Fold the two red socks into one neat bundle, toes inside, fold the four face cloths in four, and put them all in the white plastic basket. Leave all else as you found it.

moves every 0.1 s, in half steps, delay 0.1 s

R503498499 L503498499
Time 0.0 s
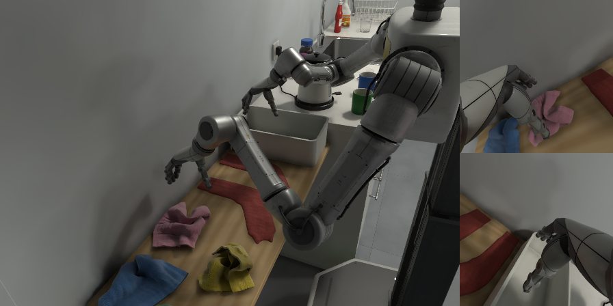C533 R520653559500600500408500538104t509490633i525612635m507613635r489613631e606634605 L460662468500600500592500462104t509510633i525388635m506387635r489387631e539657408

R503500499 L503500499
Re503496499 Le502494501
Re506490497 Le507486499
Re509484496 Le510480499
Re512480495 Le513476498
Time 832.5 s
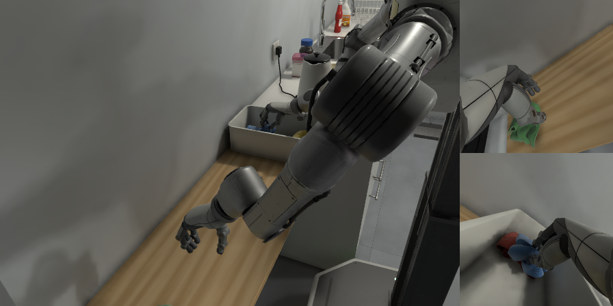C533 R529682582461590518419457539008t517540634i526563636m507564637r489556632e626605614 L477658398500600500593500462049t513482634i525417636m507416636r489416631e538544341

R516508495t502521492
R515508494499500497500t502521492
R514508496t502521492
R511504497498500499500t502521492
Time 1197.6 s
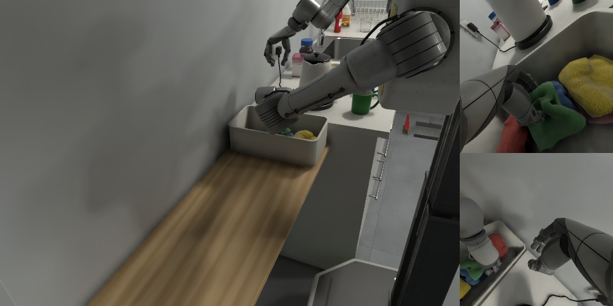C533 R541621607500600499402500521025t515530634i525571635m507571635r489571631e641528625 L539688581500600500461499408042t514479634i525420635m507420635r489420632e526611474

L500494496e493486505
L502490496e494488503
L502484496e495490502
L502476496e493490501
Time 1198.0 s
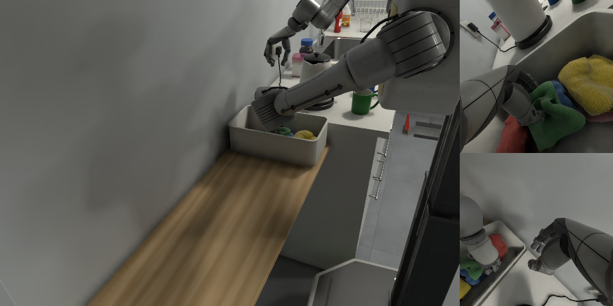C533 R541621607500600499402500521025t515530634i525571635m507571635r489571631e641528625 L539687580500600500461499408042t514478634i525420635m507420635r489420632e523608474

L502470496e490486497
L500464496
L502456496
L500448496
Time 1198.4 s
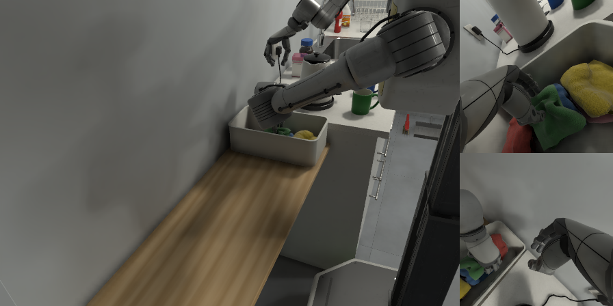C533 R541621607500600499402500521025t515530634i525571635m507571635r489571631e641528625 L539681580500600500462500408042t514478634i525420635m507420635r489420632e520606473

L499442493
L497438485
L495436477
L489436466
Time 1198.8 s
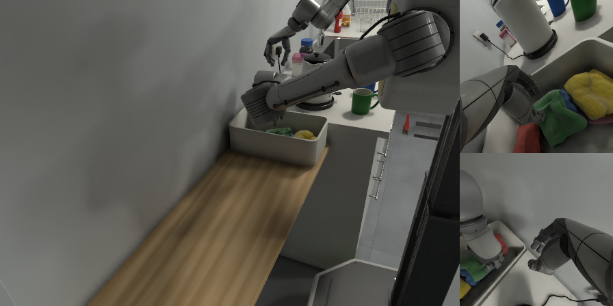C533 R541621607500600499402500521025t515530634i525571635m507571635r489571631e641528625 L538669578499600500462499408042t514478634i525420635m507420635r489420632e514601469

L485440457
L479446443
L475454434
L471464425e468494430
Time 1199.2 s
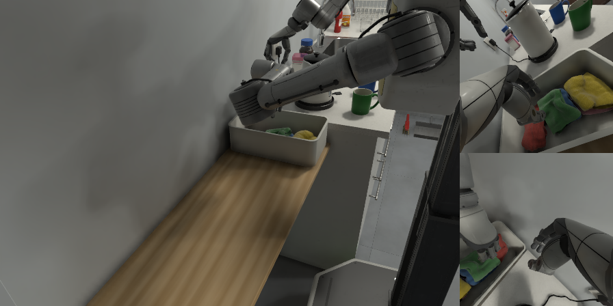C533 R541621607500600499402500521025t515530634i525571635m507571635r489571631e641528625 L534657569499600500462500408042t514478634i525420635m507420635r489420632e506596458

L470474417e472496423
L468482414e473490421
L468486414
L471492420
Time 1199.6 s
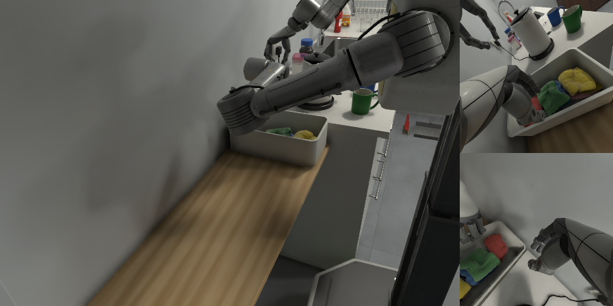C533 R541620607500600499402500521025t515530634i525571635m507571635r489571631e641528625 L527652553499600500462500408042t514478634i525420635m507420635r489420632e500595441

L475494429
L480496446
L487496461
L495500479
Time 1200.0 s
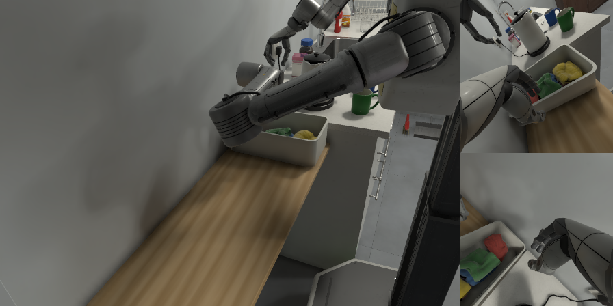C533 R541621606500600499402500521025t515530634i525571635m507571635r489571631e641528625 L522650540499600500461500408042t514478634i525420635m507420635r489420632e498593430

L500500491
hold
hold
L506498510
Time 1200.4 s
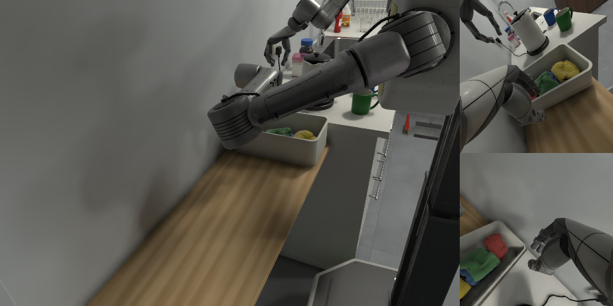C533 R541621607500600499402500521025t515530634i525571635m507571635r489571631e641528625 L522650538500600500461500408042t514478634i525420635m507420635r489420632e498593429

L510500524503500499500
L512500532
L514502537503498499500
L516504541503498499500
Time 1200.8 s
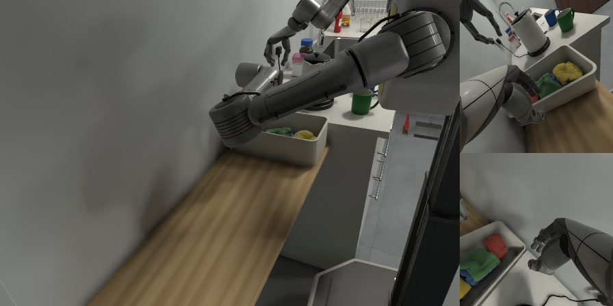C533 R541621607500600499402500521025t515530634i525571635m507571635r489571631e641528625 L523651544500600501462501408042t514478634i525420635m507420635r489420632e499595435

L515506543504500497500
L516508545505500498500
L518510546
L518512546504500500500
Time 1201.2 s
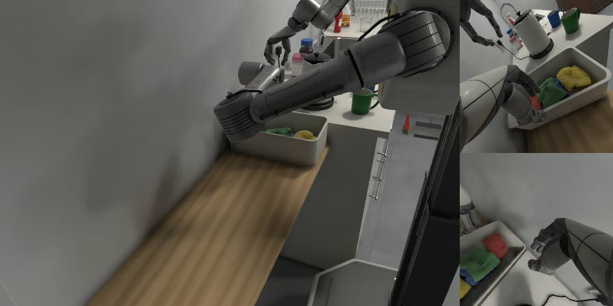C533 R541621607500600499402500521025t515530634i525571635m507571635r489571631e641528625 L527653554502600503462503408042t514478634i525420635m507420635r489420632e502597444

L515514547504500500500
L515518547505500498500
L517522548505500498500
L517530548507500499500
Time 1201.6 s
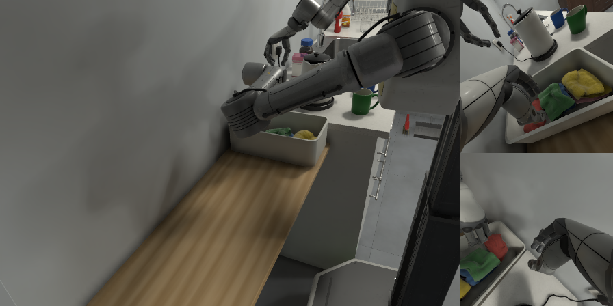C533 R541621607500600499402500521025t515530634i525571635m507571635r489571631e641528625 L530657564503600505462506408042t514478634i525420635m507420635r489420632e506600453

L515536547508498498500
L514540544508498498500
L515544540508500498500
L512544532507500499500
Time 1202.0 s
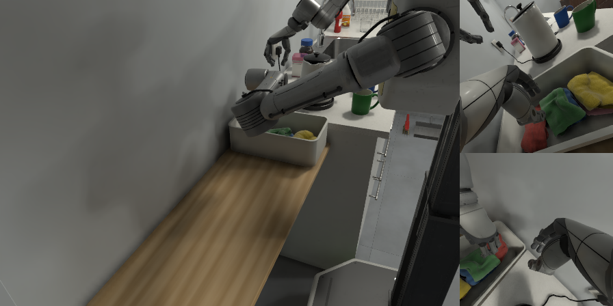C533 R541621607500600499402500521025t515530634i525571635m507571635r489571631e641528625 L533665575505599510463511408042t514478634i525420635m507420635r489420632e513605462

L508544523507500499500
L506542515
L504540509
L503538506
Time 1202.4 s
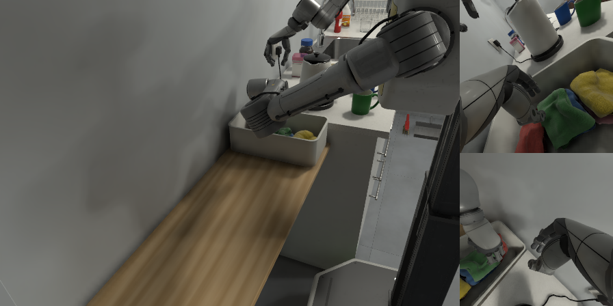C533 R541621607500600499402500521025t515530634i525571635m507571635r489571631e641528625 L535674580506599513462514408042t514478634i525420635m507420635r489420632e519609466

L503536504502500501500
L504534505503500499500
L504534502
L502532501
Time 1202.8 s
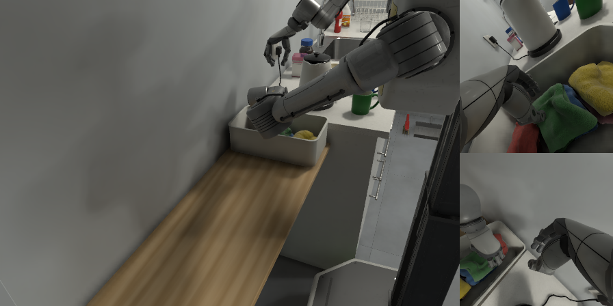C533 R541621607500600499402500521025t515530634i525571635m507571635r489571631e641528625 L535682582506599514462515409042t514478634i525420635m507420635r489420632e522612469

L503528499
L501522498
L502518496502500501500e508500511
L502510496
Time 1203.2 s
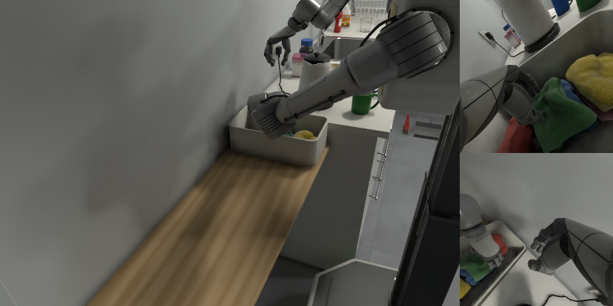C533 R541621607500600499402500521025t515530634i525571635m507571635r489571631e641528625 L535688582506599514462515409042t514478634i525420635m507420635r489420632e525613470

hold
hold
Li500501500
hold
hold
L502496496
Lt500500501
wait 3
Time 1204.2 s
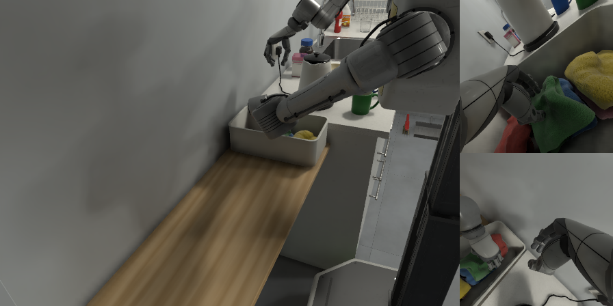C533 R541621607500600499402500521025t515530634i525571635m507571635r489571631e641528625 L535689582506599514462516409041t514478635i525421635m507420635r489420632e525613470

L504500497
L504504497
L502504496
L502502496t500498499i500501500m500501500r500502500
L501500498t500496499r500504500
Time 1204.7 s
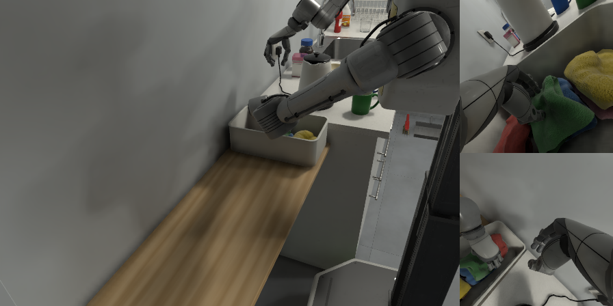C533 R541621607500600499402500521025t515530634i525571635m507571635r489571631e641528625 L535690582506599514462516409041t514478635i525421635m507420635r489420632e525613471

L502500501503500499500t501492499i500503500r500505500
L504500502t501489498i500505499m500502499
L504500502503500499500t501489498i500505499m500503499
L504498502503500499500t500491498i500505499m500503499r500502500
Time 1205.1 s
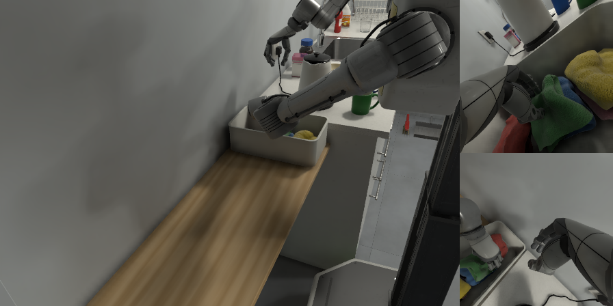C533 R541621607500600499402500521025t515530634i525571635m507571635r489571631e641528625 L535691583507599516463517409031t515470633i525424635m507422635r489425632e526614471

L504498502503500499500t500494499m500503500e499490513
L504498502503500499500t500495499i500503500r500502500e497484514
L503498504503500499500t500496499i500503500m500503500r500502500e499486513
L504498502503500499500t500496499i500503500r500503500e499488513
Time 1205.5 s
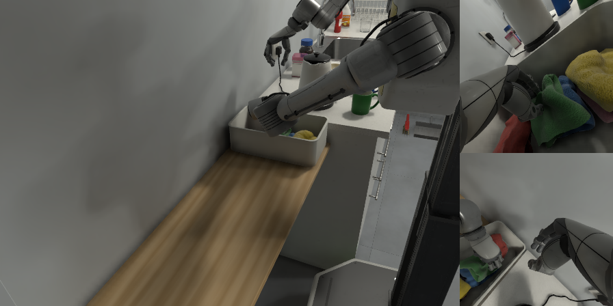C533 R541621607500600499402500521025t515530634i525571635m507571635r489571631e641528625 L536691584507598517463519409022t516464632i525427634m507425634r489427632e525612473

L504498502503500499500t499496500i500503500m500503500e499488513
L502498501503500499500t499496499e499488513
L504498502503500499500t500496499i499503499m500502500r500502500e502490513
L504498502503500499500t500495499i499504499m500503500r500503500
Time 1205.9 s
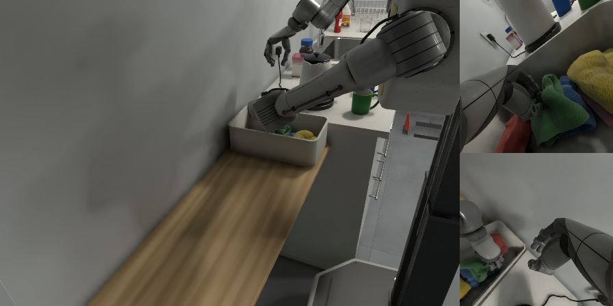C533 R541621607500600499402500521025t515530634i525571635m507571635r489571631e641528625 L536691586508598519463520409017t517462632i525429635m507427635r489430632e525609475

L504498502503500499500t500496499
L504498502t499496500
L504498502503500499500t499496500i500503500m500502500
Lt500496499r500501500
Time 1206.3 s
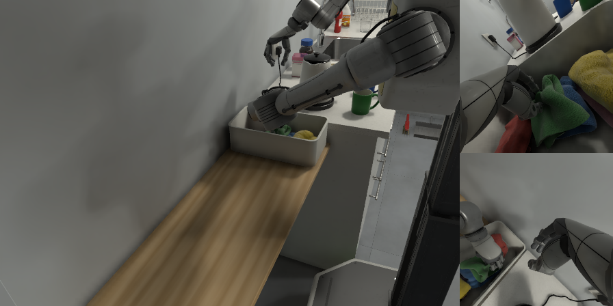C533 R541621607500600499402500521025t515530634i525571635m507571635r489571631e641528625 L536691587509598520463522410013t517460632i524432634m507430635r489432632e526609476

Lt500495499i500504500m500503500r500502500
Lt500495498i500504499m500503499r500503500
Lt500496499i500504499
Lt500496499i500504499m500502499r500502500
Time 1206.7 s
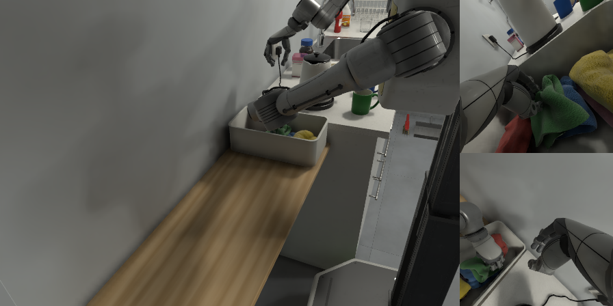C533 R541621607500600499402500521025t515530634i525571635m507571635r489571631e641528625 L536691587509597521463523410009t517458632i524433635m507432635r489434632e526609476

Lt500496499
Lt500496499
Lt500496499
Lt500496499i499504499m500502500
Lt500496499
Lt500496499r500501499
Lt500496499i500505499
Lt500495499r500501500
Lt500495499m500502500r500501500
Lt500495499
L501498494t500495498i499506498m500503499r500502500
L500498491497500501500t500494498
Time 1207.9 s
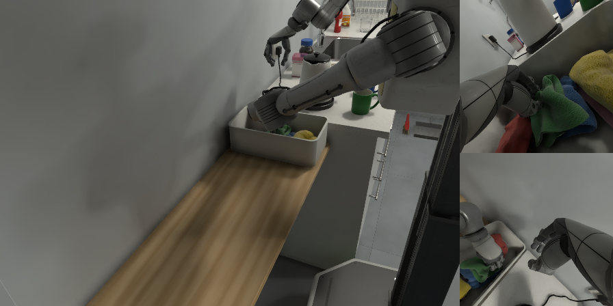C533 R541621607500600499402500521025t515530634i525571635m507571635r489571631e641528625 L536691587509597521463523410006t518457633i525434635m507434635r489437631e526610475

L501498487496500503500t500494498
L499498486496500503500t500495498
L498498483495500502500t500495498
L498496483495500502500t500495498
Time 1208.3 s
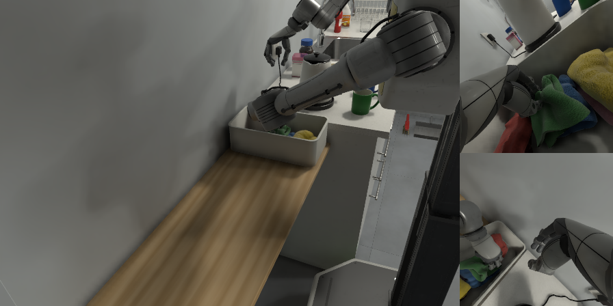C533 R541621607500600499402500521025t515530634i525571635m507571635r489571631e641528625 L535691585508598518463519409006t518456632i525434635m507434635r489438631e524609474

L498496483495500502500t500495498
L498498483495500502500t500495499
L498498483494500503500t500495499
L498498483494500503500t500495499
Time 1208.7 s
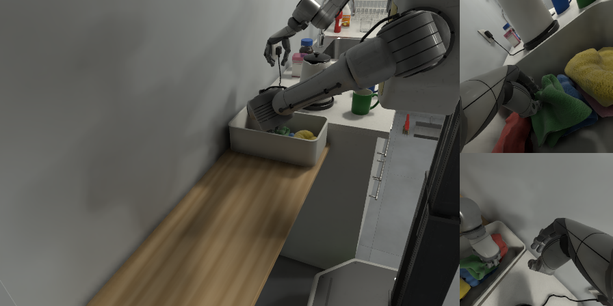C533 R541621607500600499402500521025t515530634i525571635m507571635r489571631e641528625 L534691582506599514462515409006t518456633i525434635m507434635r489438631e522608473

L498500483t500495498
L498500483496500503500t500495498
L498498483495500502500t500495498r500501500
L497498485495500502500t500495498
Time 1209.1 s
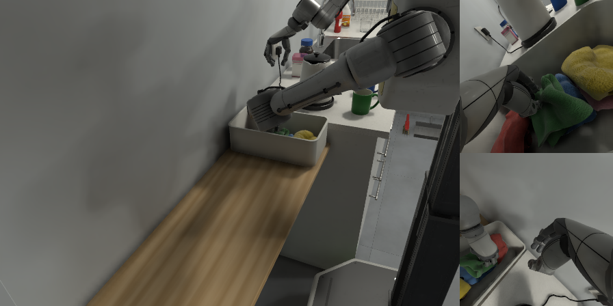C533 R541621607500600499402500521025t515530634i525571635m507571635r489571631e641528625 L533691579504599510462511408006t518456632i525434635m507434635r489439631e520607471

L500498488496500503500t500495498
L501498489t500495499
Lt500495499
Lt500495499
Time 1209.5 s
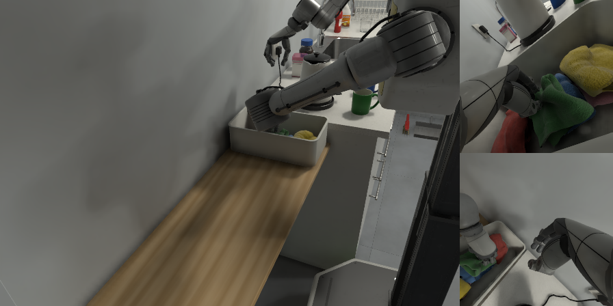C533 R541621607500600499402500521025t515530634i525571635m507571635r489571631e641528625 L533691577503600508462509408005t518456633i525434635m507434634r489439632e520607470

Lt500495498
Lt500495498m500503500
Lt500495498
L502496496t500495498
L502492496t500494498i499506499
L502488496497500501500t500494498
L502486496t500494498
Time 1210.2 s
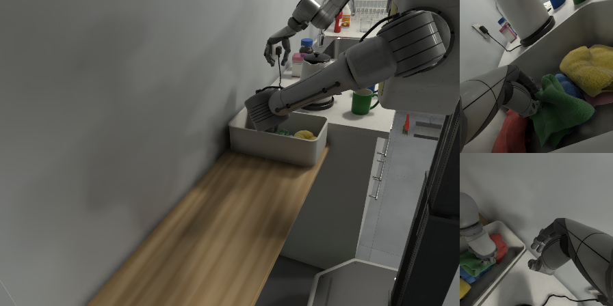C533 R541621607500600499402500521025t515530634i525571635m507571635r489571631e641528625 L533690577503600508462508408005t517457633i524435635m507435635r489439631e519607470

L503486499t500493498i500506498r500501500
L503486499t500493498
L504486502t500493498m499503499
L503488504503500499500t500493498
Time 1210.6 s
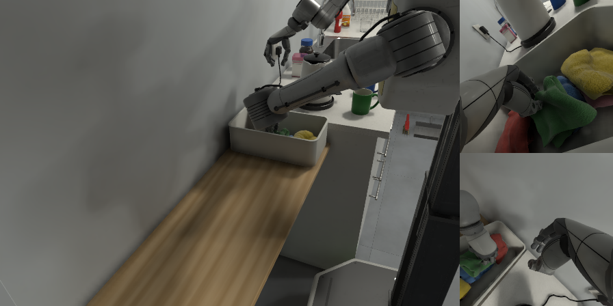C533 R541621607500600499402500521025t515530634i525571635m507571635r489571631e641528625 L533688578503600507462508408004t518456633i525436635m507435635r489440631e518605470

L504490509t500493498
L505490512503500499500t500493498m500503499
L506490517505500498500t500493498e507492520
L506494517t500493498r500501500
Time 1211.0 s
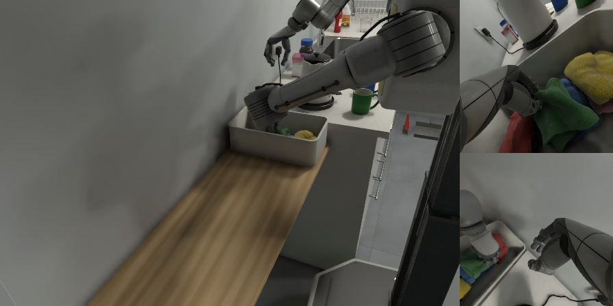C533 R541621607500600499402500521025t515530634i525571635m507571635r489571631e641528625 L534686581504599510462510408004t518456633i525436635m506436635r489440631e519605472

L506496515504500500500t500493498
L504496514505500498500t500493497i499506498
L505498512t500493497
L506498510504500497500t500493497
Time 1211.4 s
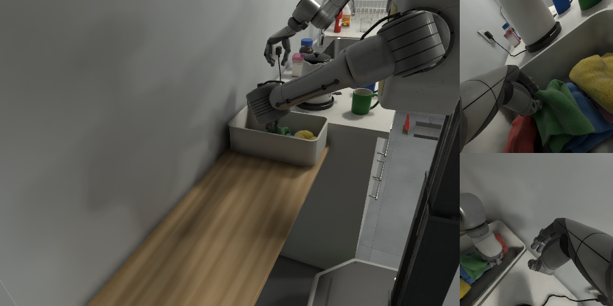C533 R541621607500600499402500521025t515530634i525571635m507571635r489571631e641528625 L534686585505599512462513408004t518456633i525436635m506436635r489441631e521605475

L506498510t500493498
L504500509504500500500t500493498
L505500507t500493498
L504500505503500499500t500493498
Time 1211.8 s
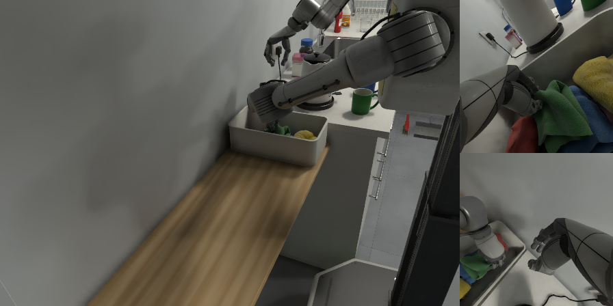C533 R541621607500600499402500521025t515530634i525571635m507571635r489571631e641528625 L535687587506599515462516409004t518456633i525436635m506436635r489441631e523605477

Lt500493497
Lt500493497
Lt500493497
Lt500493498
L502498496t501489497i499508498m500504498
L500502496502498501500t502480492i498513496m500507497
